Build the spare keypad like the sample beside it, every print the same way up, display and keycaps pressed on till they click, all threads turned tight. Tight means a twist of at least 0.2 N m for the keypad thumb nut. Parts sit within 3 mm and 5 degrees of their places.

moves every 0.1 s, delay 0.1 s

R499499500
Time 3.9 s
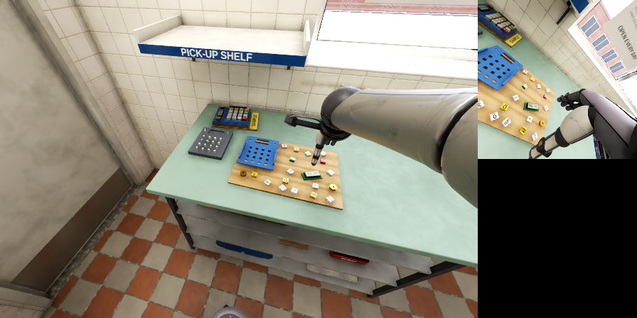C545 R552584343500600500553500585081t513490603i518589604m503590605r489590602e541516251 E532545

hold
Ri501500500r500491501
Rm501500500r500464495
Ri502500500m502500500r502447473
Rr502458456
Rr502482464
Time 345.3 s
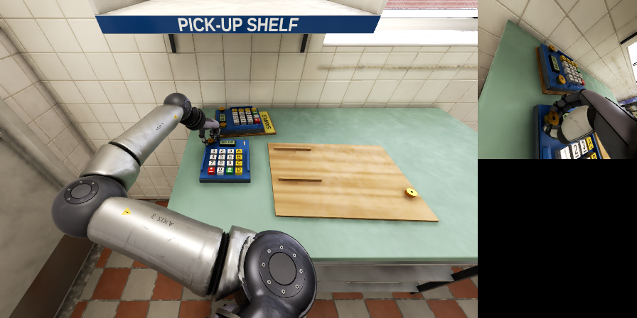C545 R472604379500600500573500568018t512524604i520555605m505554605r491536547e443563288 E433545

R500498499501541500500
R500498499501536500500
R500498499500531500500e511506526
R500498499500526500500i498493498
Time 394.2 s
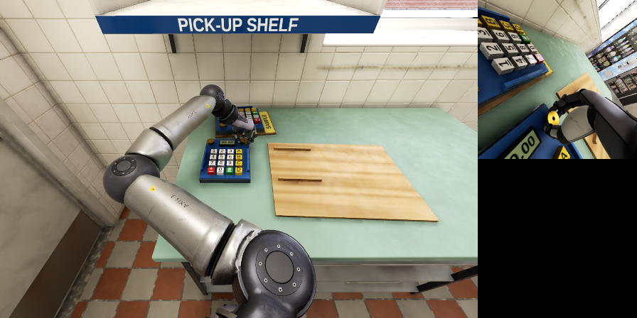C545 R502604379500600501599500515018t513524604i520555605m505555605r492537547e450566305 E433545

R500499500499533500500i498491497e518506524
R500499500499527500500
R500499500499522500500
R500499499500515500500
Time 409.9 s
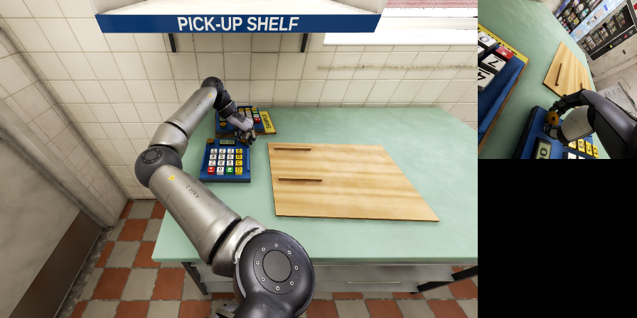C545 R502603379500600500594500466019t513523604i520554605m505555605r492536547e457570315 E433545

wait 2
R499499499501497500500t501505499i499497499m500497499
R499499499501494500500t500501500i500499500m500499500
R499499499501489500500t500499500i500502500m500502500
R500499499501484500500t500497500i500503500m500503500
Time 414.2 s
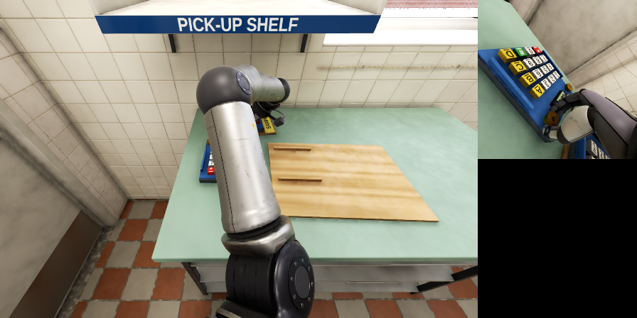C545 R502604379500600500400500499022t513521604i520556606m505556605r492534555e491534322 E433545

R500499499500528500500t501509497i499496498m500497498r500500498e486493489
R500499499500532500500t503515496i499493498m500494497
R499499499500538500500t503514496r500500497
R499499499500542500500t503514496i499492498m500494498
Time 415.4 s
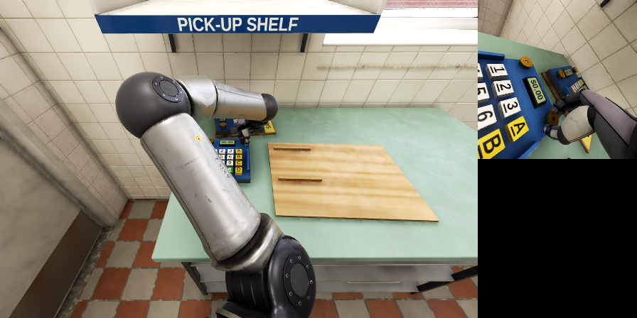C545 R502604379500600500477500597018t512523604i520554605m505554605r492534549e465533303 E433545

R499499499500552500500
R499499499500551499500e462541484
R499499500500551499500t504514496r500501499
R499499500501552499500e469557495
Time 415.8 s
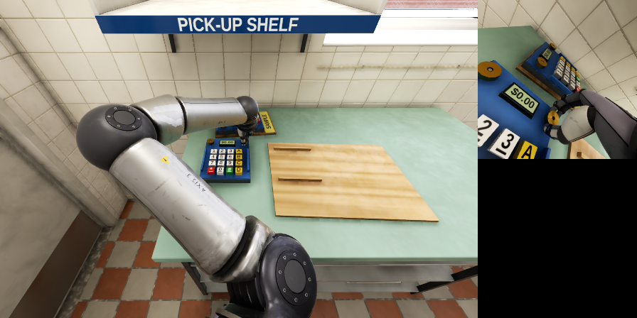C545 R502604379499600499525501597018t512524604i520554605m505554605r492535548e456540298 E433545

R499499500501552499500
R499499500501552499500e485558508
R499499500500552499500
R499499500500552499500
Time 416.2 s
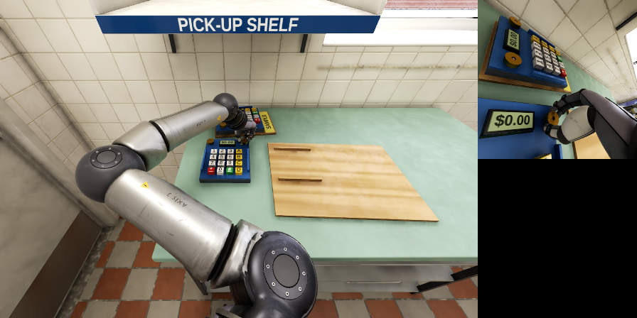C545 R502604379499600500571501570018t512524604i520554605m505554605r492536547e448557298 E433545

R499499500500551499500
R500499499500549499500e512523525
R500499499500545499500
R500498499500541499500
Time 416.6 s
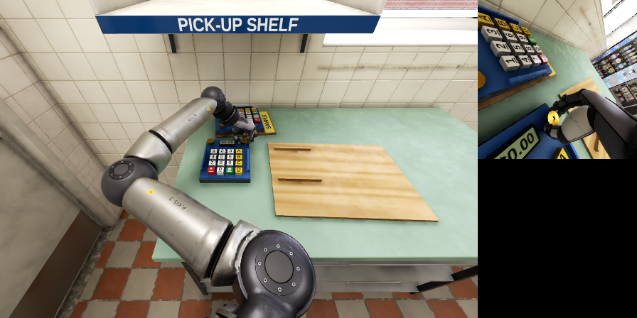C545 R502604379499600500598500517018t512524604i520554605m505554605r492536547e450569305 E433545

R500498499500536500500
R500498500500531500500
R500499500499525500500e515503518
R500499500499520500500
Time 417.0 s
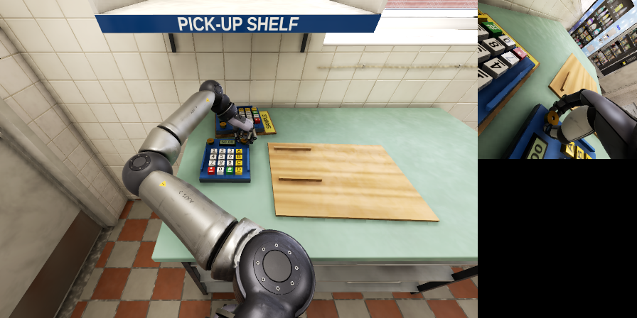C545 R502604379500600501599500483018t512524604i520554605m505554605r492536547e454570310 E433545

R500499499499513500500
hold
hold
hold
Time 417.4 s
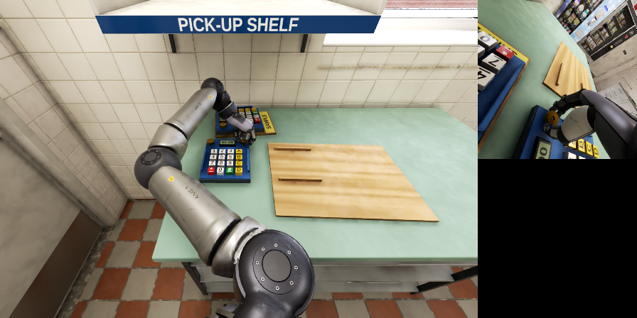C545 R502604379500600500594500466018t512524604i520554605m505554605r492536547e457570314 E433545

hold
R500499500500498500500t503511497i499493498m500496498
R500499500500495500500t501504499i500498499m500499499
R500499499500489500500t500499500i500501500m500501500
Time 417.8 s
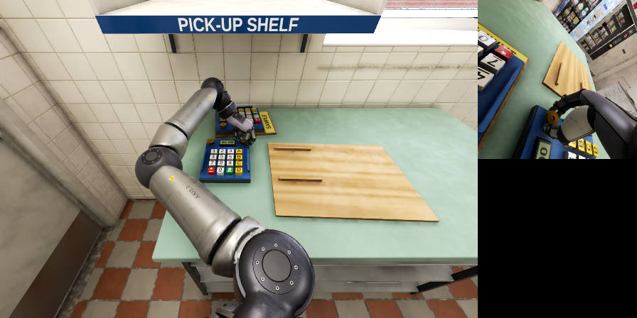C545 R502604379500600500594500466018t513524604i520554605m505554605r492536547e457570314 E433545

R500499499500484500500t500498500i500502500m500502500
R500499499500477500500t500497500i500503500m500503500
R500499499500471500500t500496500i500504500m500504500e485499481
R500499499500464500500t500496500i500505500m500505500r500499504
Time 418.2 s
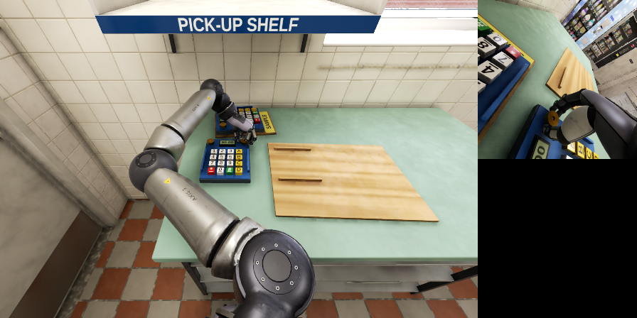C545 R502604379500600500598500480023t512521604i520557605m505557605r492536547e455570312 E433545

R500498499501458500500t500497500r500498505
R500498499501451500500t500498500r500498505e484485472
R500498499501447500500r500499504
R501499498500444499500r500500503
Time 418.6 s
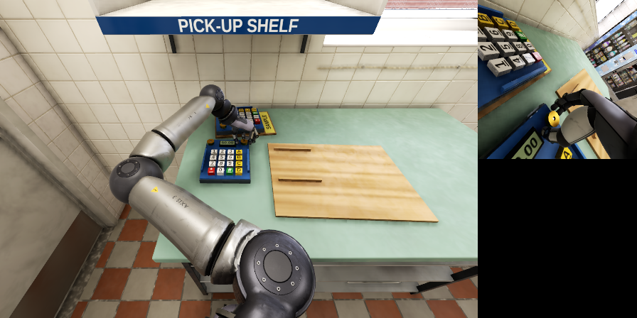C545 R502604379499600500598501521031t512518604i520562605m505561605r492534552e449568304 E433545

R501498498500443499500e502453481
R501498498501442498500
R501498499501442499500r500500501e524435495
R501499499501442499500
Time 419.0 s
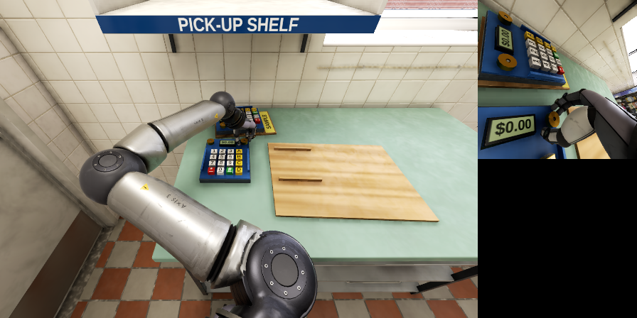C545 R501604379499600500562501578032t512517604i520562605m505561605r492534555e451549297 E433545

R502499498501442499500e543440510
R501499499501441498500
R501499499501441499500
R500499499501440499500e549472525
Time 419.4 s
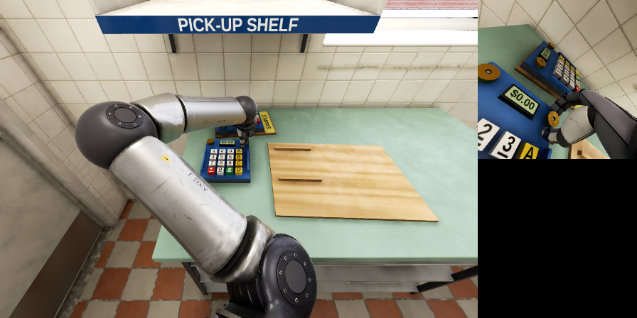C545 R502604379499600499506501600032t512517604i520562605m505561605r492534555e464532301 E433545

R500499500501440500500
R500499500502440500500
R500499499501441500500e545495529
R500499499501442500500
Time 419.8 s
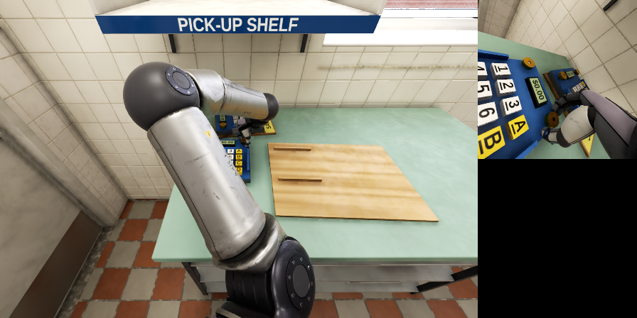C545 R502604379500600499446500584032t512517604i520562605m505561605r492534555e479527309 E433545

R500499499501443500500
R501499499501447500500e533510526
R501499498500451500500
R501499498500458500500
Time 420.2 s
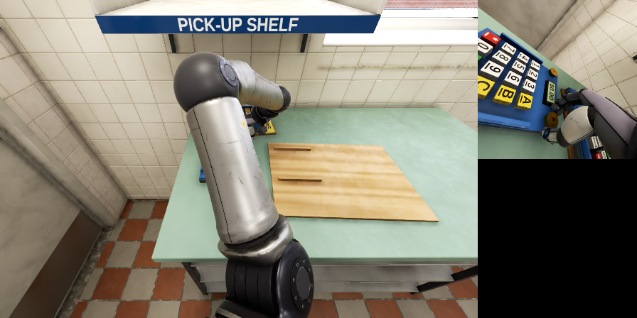C545 R501604379500600500411500545032t512517604i520562605m505561605r492534555e488528315 E433545

R500499499500464500500
R500499499500471500500
R500499499500478500500
R500499499500486500500e504508507
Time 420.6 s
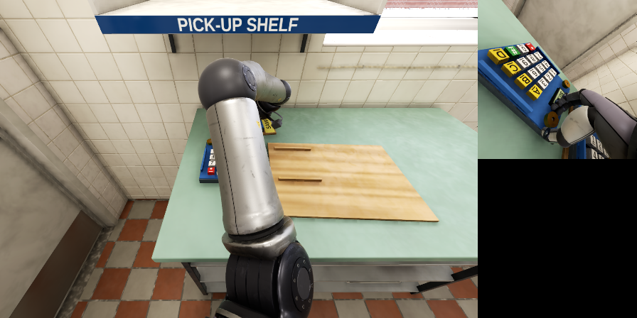C545 R502604379500600500400500504032t512517604i520562605m505561605r492534555e494532321 E433545

hold
hold
R499499499500499500500
hold
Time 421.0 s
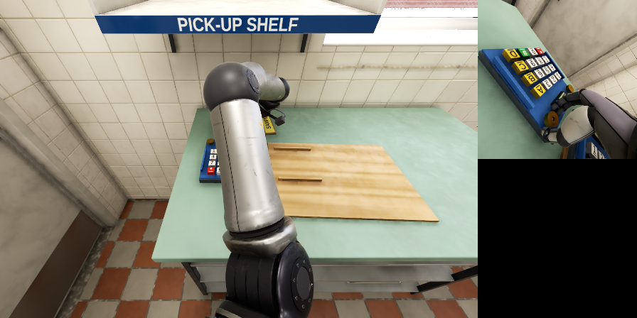C545 R502604379500600500400500492032t512517604i520562605m505561605r492534555e495533322 E433545

hold
R500499499500502500500t500504500i499495500m500496500
R500499499500504500500
R500499499500508500500t500504500i500495500m500496500
R499499499500513500500t500503500i500495500m500496500
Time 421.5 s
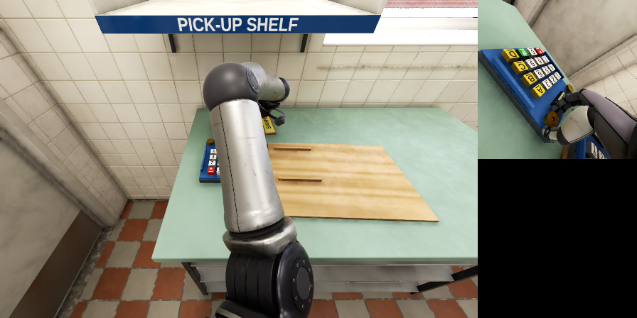C545 R502604379500600500400500494025t512520604i520558605m505558605r492534555e494533322 E433545

R499500499500518500500t500503500
R500500499500523500500t500501501i500498500
R500499499500528500500t501504499i500498499e487492489
R500499500500532500500t502509498i499496499m500497499r500500498
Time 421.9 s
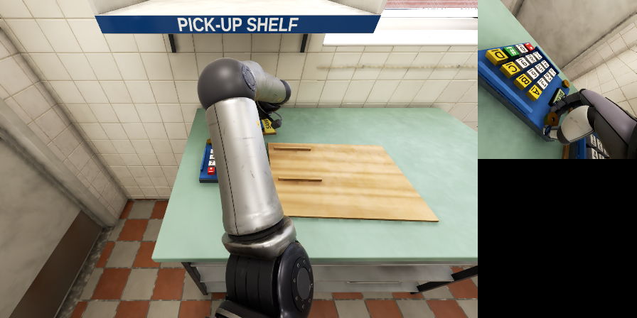C545 R502604379500600500401500513021t512521605i520555606m505556605r492534555e493531320 E433545

R500499500500538500500t502511497i499495499m500496499
R499499499500542500500t502509498r500500497e475491481
R499499499500546500500t502511498i499493499m500496499
R499499499500549500500t502512497i499493498r500500498
